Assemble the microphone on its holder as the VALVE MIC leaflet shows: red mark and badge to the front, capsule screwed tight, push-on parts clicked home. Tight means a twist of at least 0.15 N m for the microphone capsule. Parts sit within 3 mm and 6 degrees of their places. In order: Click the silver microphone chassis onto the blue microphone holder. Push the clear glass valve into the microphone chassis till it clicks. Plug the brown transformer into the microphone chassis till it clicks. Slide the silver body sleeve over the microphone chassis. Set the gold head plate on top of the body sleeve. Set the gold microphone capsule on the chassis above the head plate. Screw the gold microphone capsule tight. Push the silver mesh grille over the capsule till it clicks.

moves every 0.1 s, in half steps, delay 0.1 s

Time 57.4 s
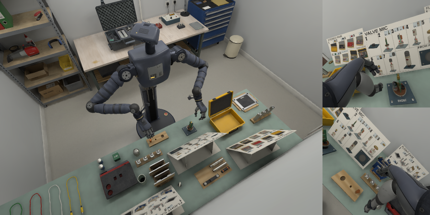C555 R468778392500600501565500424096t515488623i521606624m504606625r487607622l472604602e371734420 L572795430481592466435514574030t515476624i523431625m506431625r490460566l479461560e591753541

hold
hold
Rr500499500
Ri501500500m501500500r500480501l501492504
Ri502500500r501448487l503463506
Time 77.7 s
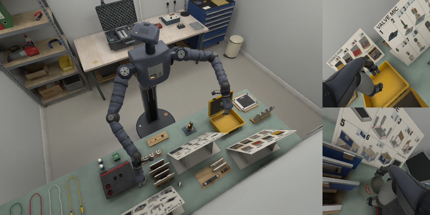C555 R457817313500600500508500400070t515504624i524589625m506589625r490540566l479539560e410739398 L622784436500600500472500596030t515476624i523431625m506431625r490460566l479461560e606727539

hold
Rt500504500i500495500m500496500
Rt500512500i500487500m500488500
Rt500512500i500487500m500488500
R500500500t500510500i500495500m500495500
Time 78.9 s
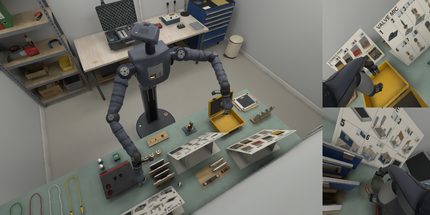C555 R457817313500600500508500400047t515515624i524577625m507578625r491540562l479540556e409739398 L622784436500600500472500596030t515476624i523431625m506431625r490460566l479461560e606727539

R502446501t502530493i498484497m499484496r500500497l500500498
R505422504t502523495i498488498m500487497l500500498e468464493
R506404507500498500500t501517497i498491499m500490498r499500497l500500498e464456492
R508398512500496500500t501512498i499493499m500492498r499501498l500501498e466458494
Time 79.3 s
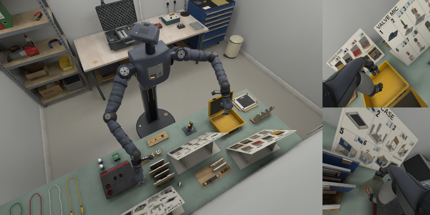C555 R457804313500600500508500400048t515515624i524577625m506578625r491540559l479539553e403732396 L622784436500600500472500596030t515476624i523431625m506431625r490460566l479461560e606727539

R517400518502494501500t500511499i499494500m500493499e470460499
R525410528502492501500t501514498i499492499m500492498r500501499e480466496
R545438549501486498500t501522497i499489499m500489498r500502499l500501499e486480498
R563464567500480500500t502527495i499487498m500487497e490492503
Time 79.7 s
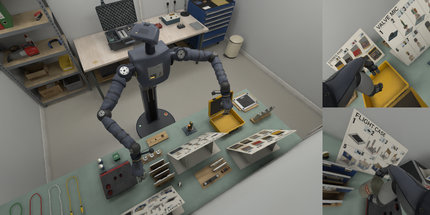C555 R462783318500600500514500401049t515513624i524577625m506578625r490541557l479540552e397725396 L622784436500600500472500596030t515476624i523431625m506431625r490460566l479461560e606727539

R570480576502478501500t502528494l500501499e500498500
R572486577502478501500i499486497m500486496r500501499e505502498
R572488577500478500500t501525495i499487498m500487497e510504496
R570488576500478500500t501524496e515504495
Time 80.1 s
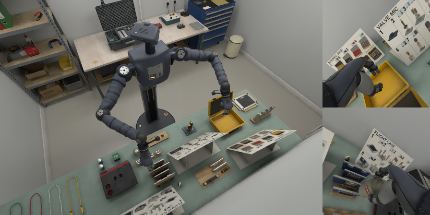C555 R475780333500600500528500404048t515514624i524577626m506578625r490542556l478542551e398725396 L622784436500600500472500596030t515476624i523431625m506431625r490460566l479461560e606727539

R570488576503478499500t501523496i498488498m500488497e522506494
R572490577503478499500t501522496i498489498m500489497e527506492
R570488576500478500500t501520497i498490499
R570486576500478500500t501519497i499491499m500490498
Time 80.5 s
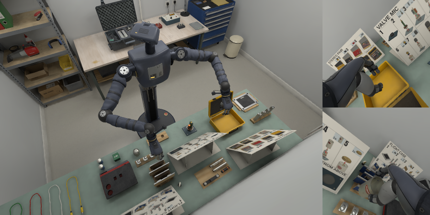C555 R493777352500600500545500411048t515514625i524576626m506578625r490543556l478542551e404727394 L622784436500600500471500596030t515476624i523431625m506431625r490460566l479461560e606727539

R570488576500478500500
R570488576500478500500t501518497i499491498
R570488576500478500500e549504490
R570488576502478501500e554502490
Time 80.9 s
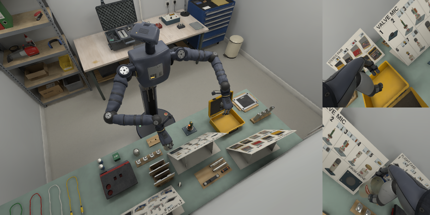C555 R508775369500600500560500420048t515514625i524577626m506578626r490543556l478542551e414729392 L622784436500600500471500596030t515476624i523431625m506431625r490460566l479461560e606727539

R572488577503478499500t501520497e560504492
R572488577501478498500t502522496i499490498m500489497e562506495
R570488576500478500500t502523496i499489498e566502497
R568488576500478500500
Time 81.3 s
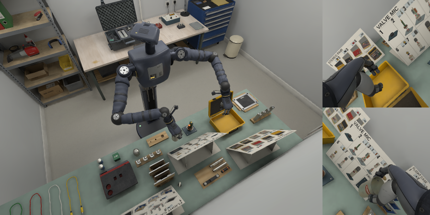C555 R524772386500600500572500431048t515514624i524576625m506578626r490543556l478542551e428730391 L622784436500600500472500596030t515476624i523431625m506431625r490460566l479461560e606727539

R570488576500478500500m500488497
R570488576500478500500
R570488576501478498500
R570488576501478498500
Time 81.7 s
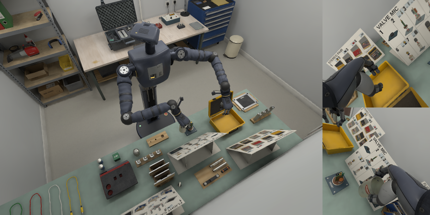C555 R540770403500600500583500444048t515514624i524576625m507578626r490543556l478542551e444731393 L622784436500600500471500596030t515476624i523431625m506431625r490460566l479461560e606727539

R568492576500478500500e577494519
R565498574500480500500e571494521
R549512555499484497500e550504521
R528522531499490497500
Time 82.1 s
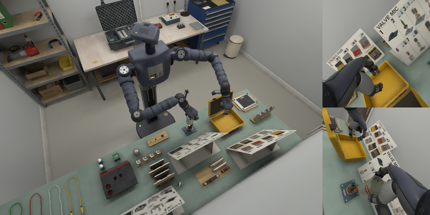C555 R553769417499600500590501457048t515514624i524576625m507578626r490543556l478542551e457731396 L622784436500600500471500596030t515476624i523431625m506431625r490460566l479461560e606727539

R510518513
hold
R498500499500500500500
hold
